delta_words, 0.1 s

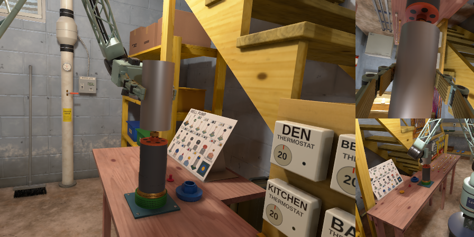R -62 30 685, 56 27 -79, 81 0 58, 93. Camera 386, 1 15 99, 100 -7 0

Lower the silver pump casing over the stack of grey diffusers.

R left 1 down 13 tipaway 0 close 10
